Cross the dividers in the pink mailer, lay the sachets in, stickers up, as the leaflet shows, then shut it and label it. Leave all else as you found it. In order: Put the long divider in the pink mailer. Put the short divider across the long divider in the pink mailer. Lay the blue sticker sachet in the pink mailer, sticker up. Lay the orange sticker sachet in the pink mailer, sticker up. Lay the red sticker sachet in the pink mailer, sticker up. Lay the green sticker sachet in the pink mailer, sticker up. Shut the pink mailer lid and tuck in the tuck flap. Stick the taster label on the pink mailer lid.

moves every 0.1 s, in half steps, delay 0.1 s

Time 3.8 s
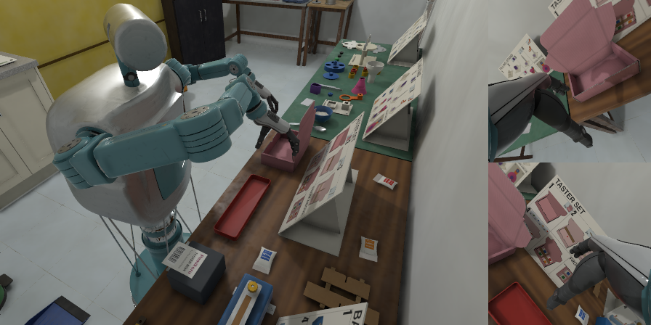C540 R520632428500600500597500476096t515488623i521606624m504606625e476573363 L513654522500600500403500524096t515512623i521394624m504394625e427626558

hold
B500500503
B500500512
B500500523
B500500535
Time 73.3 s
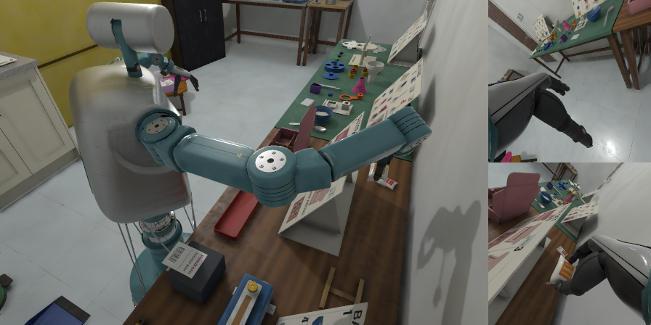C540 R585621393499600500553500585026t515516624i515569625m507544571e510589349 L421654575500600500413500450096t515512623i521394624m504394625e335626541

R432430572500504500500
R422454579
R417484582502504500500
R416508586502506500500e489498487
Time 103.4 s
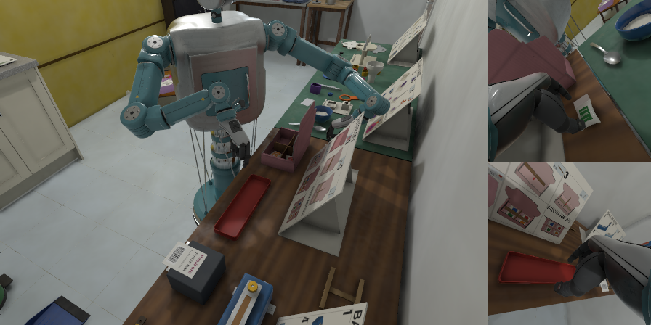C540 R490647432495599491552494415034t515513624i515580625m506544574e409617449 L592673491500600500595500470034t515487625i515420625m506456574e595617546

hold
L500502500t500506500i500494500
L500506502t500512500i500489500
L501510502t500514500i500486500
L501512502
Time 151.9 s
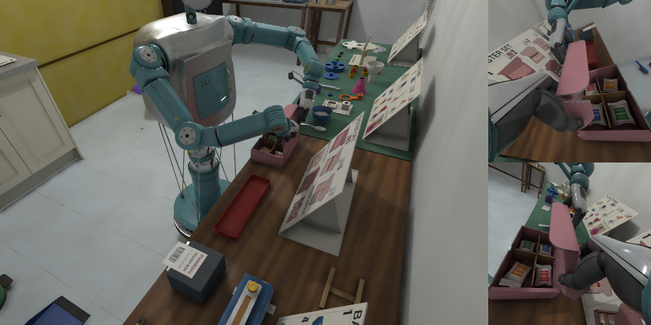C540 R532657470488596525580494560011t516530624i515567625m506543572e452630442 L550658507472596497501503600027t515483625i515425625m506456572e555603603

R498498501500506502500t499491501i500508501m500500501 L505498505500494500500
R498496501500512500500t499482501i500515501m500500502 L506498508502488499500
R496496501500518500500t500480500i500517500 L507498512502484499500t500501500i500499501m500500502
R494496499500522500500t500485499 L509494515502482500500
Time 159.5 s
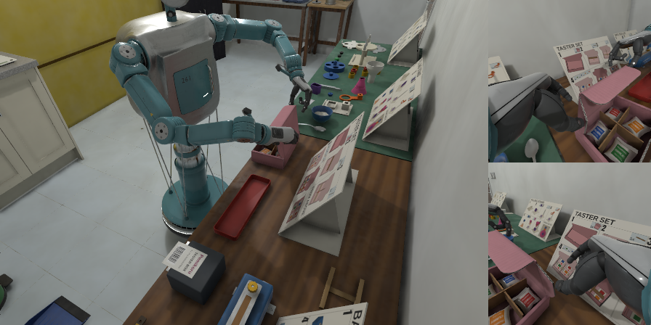C540 R532646455524580555597480487029t515517624i515577625m506543574e431630452 L551648517472580447429519568028t515483625i515423625m506457574e529601627

R501500504 L486500482502506499500
R503500505 L488500481502508499500
R502500507 L490500481502508499500
L494500484502508499500t501499499
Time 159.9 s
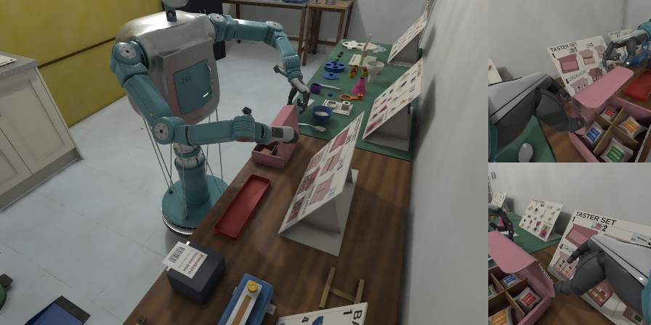C540 R532646455523580555597480488029t514516624i515577625m506543574e431630452 L548648513471581450432519571029t514484625i515423625m506457574e530602624

R499500506t502500501 L495500486502510499500t502499499
R497500505 L497500489503510497500
R495502505t503501501
R492504506 Lt502498500
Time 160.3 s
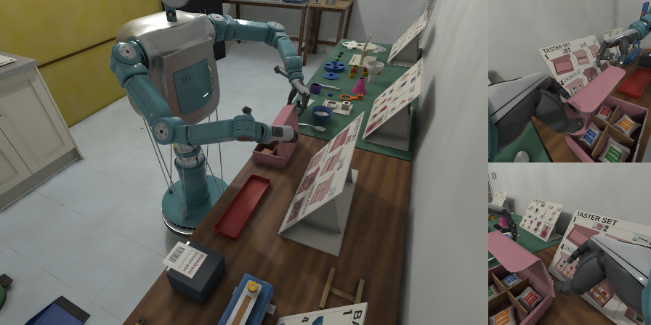C540 R531646456523580555597480488030t514515625i515577625m506543574e430631453 L547648510469583454437519576029t514484624i515423625m506457574e532602621

R489504510t503502500
R489504512 Lt502498501
R488504514
R488504516t502502499 Lt503498501
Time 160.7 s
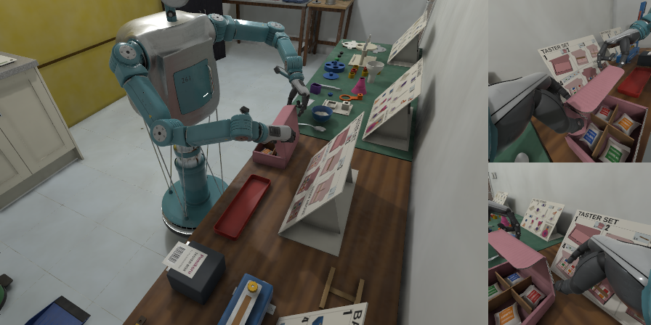C540 R529647458523580555597480488029t515516625i515577625m506543574e428633453 L547648510469583454438519576029t514484624i515423625m506457574e532602621

R487504517
R489502520
R495502521500498500500t502501500
R499502522500496502500
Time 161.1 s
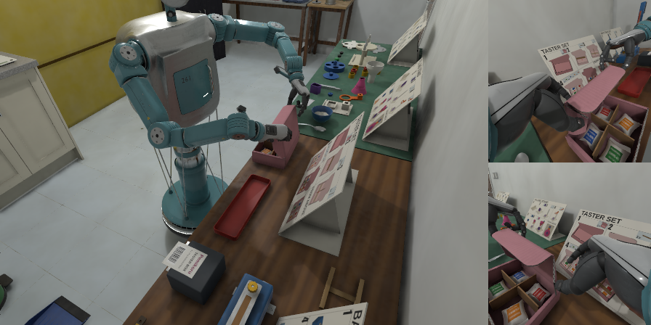C540 R527648461523580555597480488028t515517624i515577625m506543574e425635453 L547648510469583454438519576028t516483625i515423625m506457574e532602621

R500502525498492501500
R502502525498492501500t502501500 Lt501499499
R506502524498492501500
R510500525496492501500
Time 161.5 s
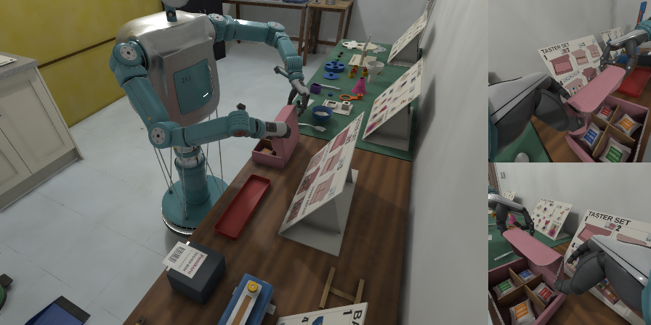C540 R526648466520581554598481492028t515517624i515577625m506543574e426636454 L547648510469583454438519576028t516483625i515423625m506457574e532602621

R511500523496490501500 L499500498500502500500
R511500521496490501500e513486497 L499500496
R510500517498492501500e511482490 L499500496502504499500
R509498513496492499500e510482492 L499500496502506499500
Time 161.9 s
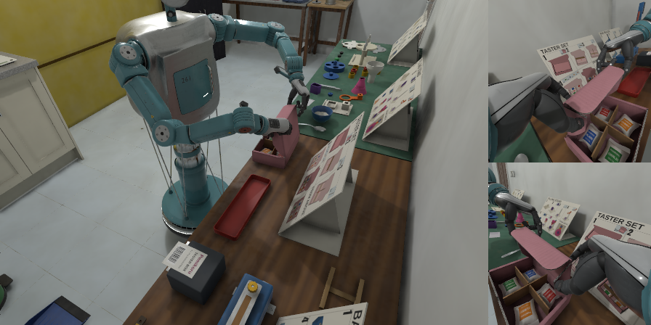C540 R528648471516583553598482500029t515517624i515577625m506543574e429634455 L547648510468583455439519577028t515483624i515423625m506457574e532602620

R506500508494488500500e514484495 L499498498503510497500
R501500504494484500500t501501500 L498500500505514495500
R498500501494484500500 L498502501505514495500
R496500499494486500500 L498500501505514495500t501499501e504490493
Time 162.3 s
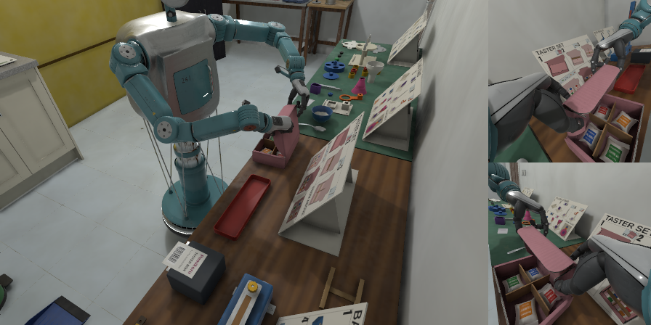C540 R529648473511585551598482509029t516517624i515577625m506543574e432630454 L547648510467585459445518581028t515483624i515423625m506457574e533601619

R496500499496492501500
hold
Lt501498500
Rt501501501
